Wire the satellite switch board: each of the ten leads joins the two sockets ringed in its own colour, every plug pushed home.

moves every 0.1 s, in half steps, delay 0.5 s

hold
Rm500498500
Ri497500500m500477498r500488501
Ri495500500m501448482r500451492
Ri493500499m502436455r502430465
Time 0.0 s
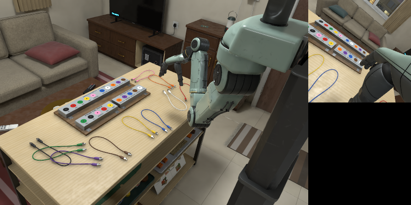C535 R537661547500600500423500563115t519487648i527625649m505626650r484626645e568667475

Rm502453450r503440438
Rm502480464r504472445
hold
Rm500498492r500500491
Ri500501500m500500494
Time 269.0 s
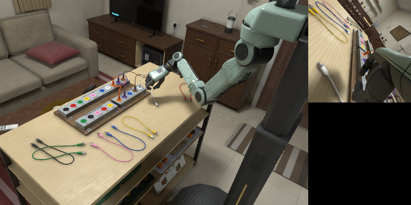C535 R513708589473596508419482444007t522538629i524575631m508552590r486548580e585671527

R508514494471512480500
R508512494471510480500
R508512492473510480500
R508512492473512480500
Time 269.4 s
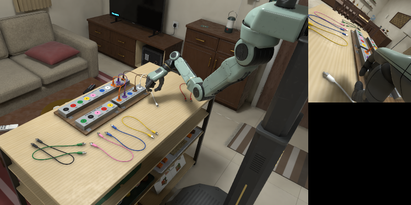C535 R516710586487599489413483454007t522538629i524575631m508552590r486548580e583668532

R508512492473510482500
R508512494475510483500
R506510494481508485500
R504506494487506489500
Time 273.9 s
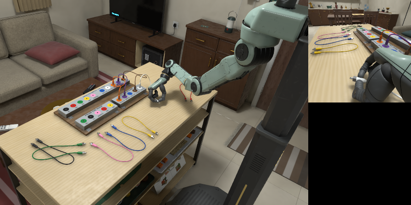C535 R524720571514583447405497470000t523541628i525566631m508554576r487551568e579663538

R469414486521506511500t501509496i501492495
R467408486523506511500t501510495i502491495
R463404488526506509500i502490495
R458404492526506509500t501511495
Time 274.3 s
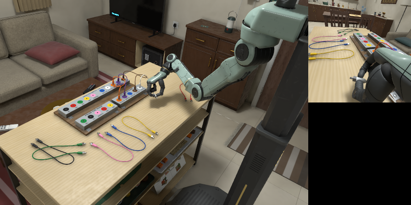C535 R518705569505590458404493474000t523541628i525566631m508554576r487551568e581669530

R452406495526504509500i502489495
R446414501526504507500i501489494
R438420506526504507500
R429428512524504507500
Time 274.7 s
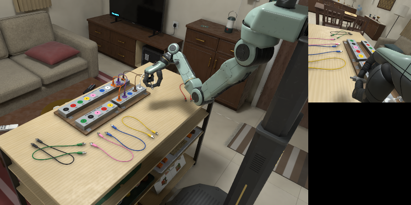C535 R511688567496596473403490477000t523542628i525566630m508554576r487552568e580671526

R425434516524506509500
R421444522526506509500
R416452527526506507500
R414462531526506507500
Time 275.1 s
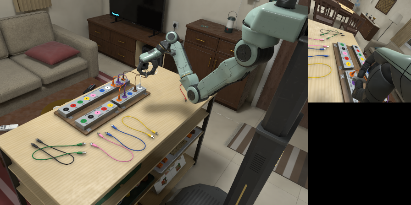C535 R500668568490599493403489479000t523542629i525566631m508554576r487552568e574668527

R412474537526506507500
R411488543528506508500
R411502547528508508500
R415518549530508508500
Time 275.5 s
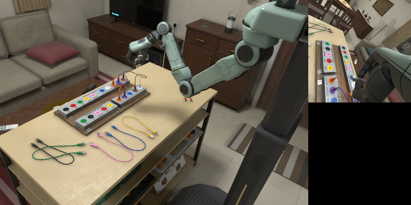C535 R482655573484598512403487480000t523542629i525566631m508554576r487552568e563661530

R419534550532508508500
R427552544532510508500t502512494
R438568537534510506500
R455576523534508504500
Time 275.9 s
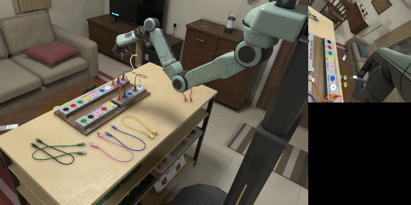C535 R462649582481593531403486482000t523542629i525566631m508554576r487552568e552654530

R469576510532506506500
R484578497532506506500
R495582488530504504500
R503582480528502504500
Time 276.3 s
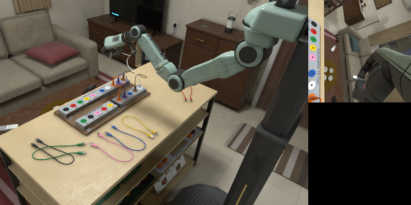C535 R445657593481583552402486486000t523542629i525566631m508554576r487552568e546652527

R509578476526502503500
R511578475524500503500
R513574477524500501500
R511562479520498501500t501510495i502491495
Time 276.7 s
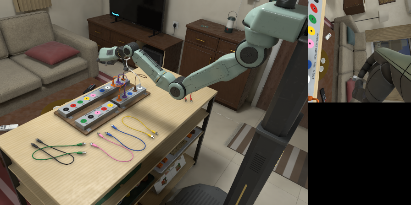C535 R439673595481569570402486488000t524542629i525566631m508554576r487552568e547658518

R507548482514496501500t501511495i502490495
R505526490508496500500t501510495i502491495
Rt501507497i501494497r500500499
Rt501505498i501495498
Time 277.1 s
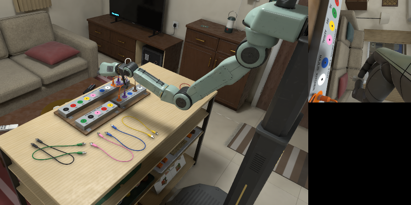C535 R441689591481554582402486486000t524542629i525566631m508554576r487552568e555667509

hold
Ri501495497
R500504502
R498518506500502498500
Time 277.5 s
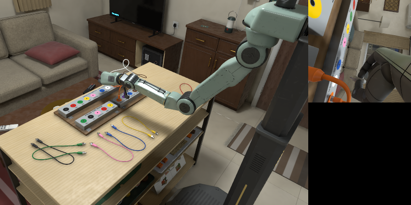C535 R442697588479546586402487483000t524542629i525566631m508554576r487552568e559671505

R497530514500502496500
R495532522500500496500
R494530528500500496500
R494522528
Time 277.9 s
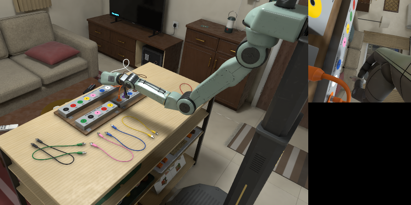C535 R442697588479546586402487483000t524541629i525566631m508554576r487552567e559671505

R497516522t500507497i501494496r500500501
R497510516t500506497i500495497
R500510508
R500508502
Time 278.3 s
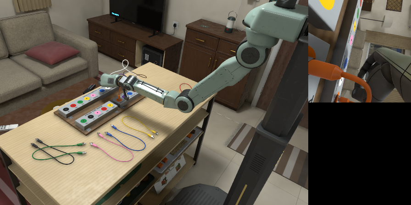C535 R441703592481546587402490484000t524541629i525566631m508554576r487552567e557669507

R500508500i501495497
R500508500
R500508500
R500506500
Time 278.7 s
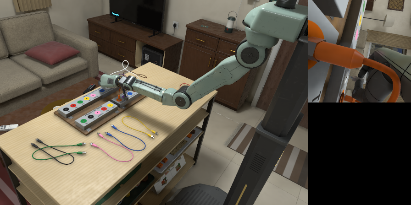C535 R440706597481546587402490484000t524541629i525566631m508554576r487552567e554666510

R500504500
R500504500
Rt501506498i501493497
Rt501507497i501492496
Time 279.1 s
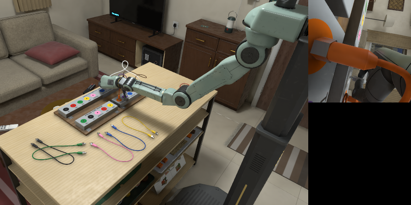C535 R440709597481546587402490484000t524542628i525566631m508554576r487552568e553665511

Rt502508496i502491495
Rt502512495i502488494
Rt503517492i504484490
R502506500t503518491
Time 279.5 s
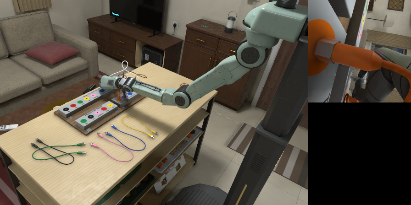C535 R440709597481546587402490484000t523542628i525567631m508554576r487552568e553665511

R502512500i504483490
R502516500
R502516500498500498500
hold
hold
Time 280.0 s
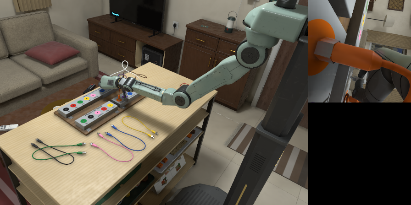C535 R440709597481546587402490484000t523542629i525566631m508554576r487552568e553665511

hold
hold
hold
hold
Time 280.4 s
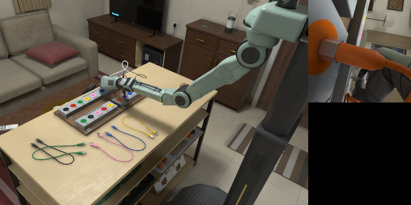C535 R440709597481546586402490484000t523542628i525566631m508554576r487552568e553665511

hold
hold
R500498500
R498486500t504516492i503485491
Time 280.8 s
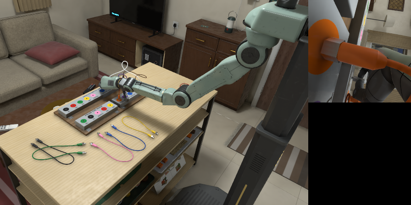C535 R440710597481547586402490484000t522542629i525566631m508554576r487552568e553665511

R498476500t503515493i503486492
R498472500t502513494i502489493
R502486498t501511495i502490494r500500499
Rt501507497i501494496m500500499
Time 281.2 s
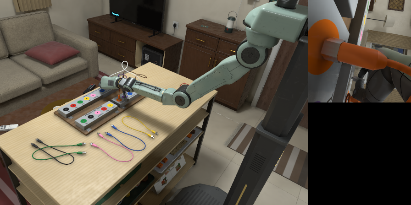C535 R440710597481547586402490484000t522542629i525566631m508554576r487552568e553665511

Rt501506497
hold
R500500500502500500500i501494497
R500504498508500494500m500500501
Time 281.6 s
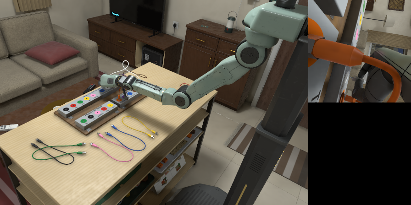C535 R440706597481547586402491484000t524542629i525565631m508554576r487552568e554666511

R500512496513500489500
R500514496509500490500
R500510498
R500508500
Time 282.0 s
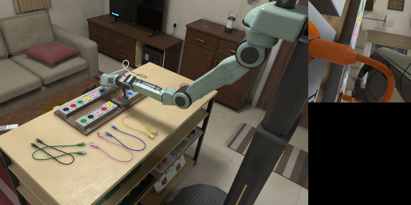C535 R440706597481547586402491484000t524542629i525566631m508554575r487552567e554666511

R502508500
R502506500
R500506500
R500506502i501493496r500500501
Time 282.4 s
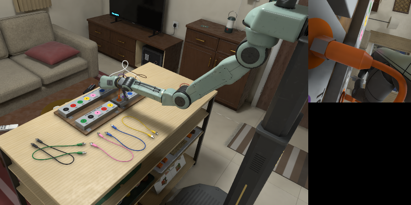C535 R440707596484542589401497483000t524542629i525566631m508554576r487552567e553665510

Rt501508497i502492495
Rt501509496i502491494
Rt501510496i502490494
Rt501513494i502487493
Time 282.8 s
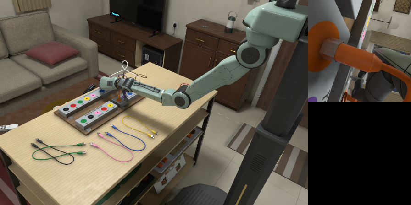C535 R441709596484542589401497483000t524542629i525566631m508554576r487552567e553665510

Rt502518492i503484490
R502506500t503518491i504483489
R504512500
R504516500
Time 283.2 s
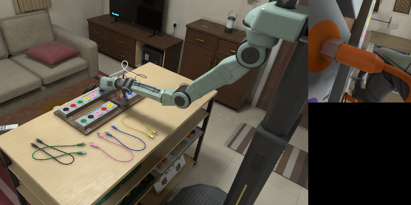C535 R440709596484542589401497483000t524542629i525566631m508554576r487552568e552665510

R504516500
hold
hold
hold
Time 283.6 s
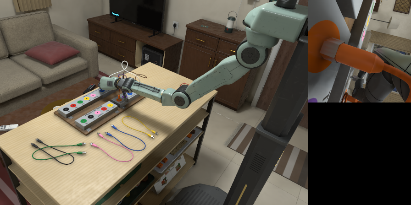C535 R440709596484542589401497483000t524542629i525566631m508554576r487552568e552665510

hold
hold
R502500500
R500488500t503515492i504485490
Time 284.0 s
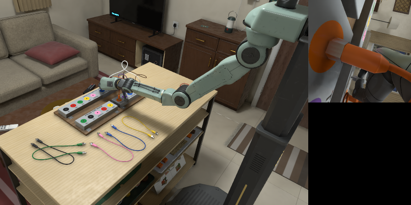C535 R441709596483542589401497483000t523542629i525566631m508554576r487552568e552665510

R500480500t502514493i503486491
R500474498i503486492
R500484496t501510496i502490494r500500499
Rt500506497i501493496m500500499
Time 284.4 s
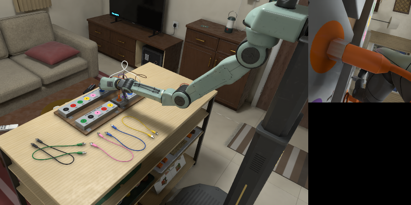C535 R441709596484542589401497483000t523542629i525566631m508554576r487552568e552665510

hold
R500500502
hold
hold
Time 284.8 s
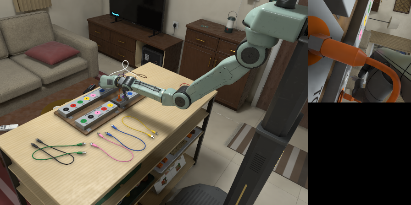C535 R441706596484542589401497483000t524542629i525566631m508554576r487552568e553666510

hold
R498506500
R498510502
R500510502
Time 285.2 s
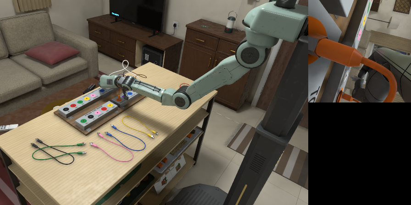C535 R440706596484543589401498483000t524542629i525566631m508554575r487552567e553666510

R500510500
R500508500
R500506500
R500506500
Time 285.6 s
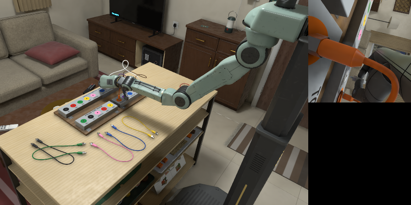C535 R440706596484543589401497483000t524542629i525566631m508554575r487552567e553665510

hold
hold
R502504500m500500501r500500501
R502506500t502509497i502491495
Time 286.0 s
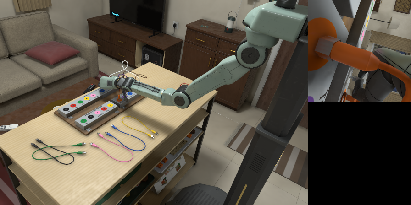C535 R440708596484542589401497483000t524542629i525566631m508554575r487552567e552665510

R502510500t501511496i502489494
R502514500t502512495i503488493
Rt502514493i503486491
Rt503515492i503484489
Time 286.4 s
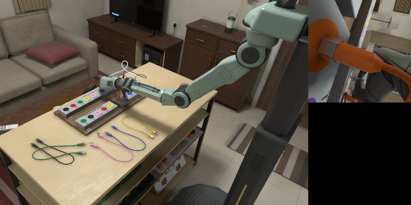C535 R440709596484542589401497483000t523542629i525566631m508554575r487552567e552665510

Rt502517491i500482488
Rt504518490i503482488
hold
hold
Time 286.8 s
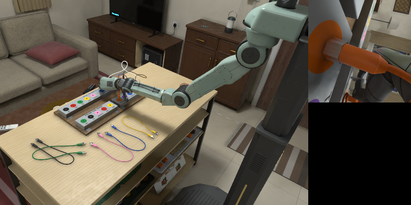C535 R440709596483542589402497483000t524542629i528566632m508554576r487552568e552665510

R504514502
R504518502t505521488i505480486
R506522500i505479485
R506528500
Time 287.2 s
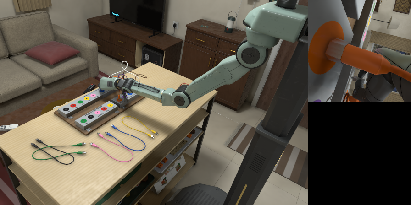C535 R440710596484542589401497483000t522542629i525566631m508554576r487552568e552665510

R508532500
R508536500t503522488i505479486
R510540503
R510536503
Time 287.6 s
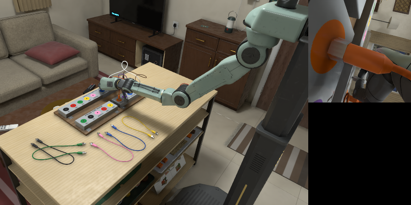C535 R440710596483542589402497483000t522542629i525566631m508554576r487552568e552664511

hold
hold
R506526502
R506516502
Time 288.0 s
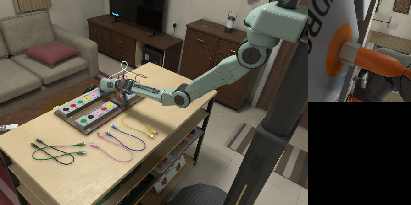C535 R441711596483542589402496483000t522543629i525566631m508554576r487552568e552664511

R504514502
hold
hold
R504506500t502518490i504482488m500500499r500500499
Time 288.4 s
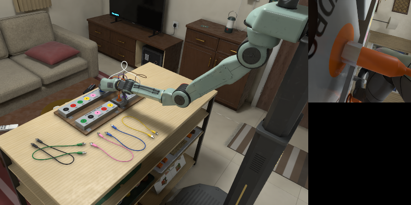C535 R441711596483542589402496483000t522543629i525566631m508554576r487552568e552664511

R502498498t502514493i503485492
R500494500t501509495i502489494
R502488500t501507496i502491495
R502482500t500504498i501494497
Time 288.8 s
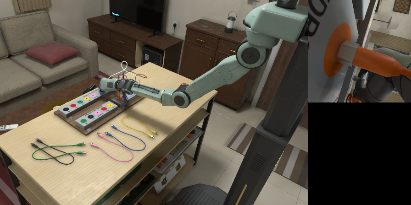C535 R441711596483542589402497483000t522543629i525566631m508554576r487552568e552665511

R500478500m500500501r500500501
Rt499503498m500500502
R500488500i501495497r500499502
Rm500499503r500499502
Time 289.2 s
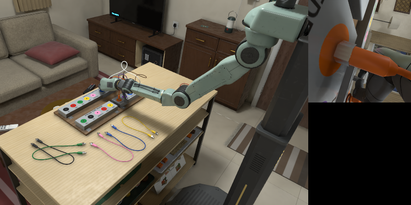C535 R441711596484543589401498483000t523543629i524567632m508554575r487552567e552665510

Ri501496497r500499503
Ri501496498m500499503
Rt499503498m500500503r500499502
Rt498503498r500499502
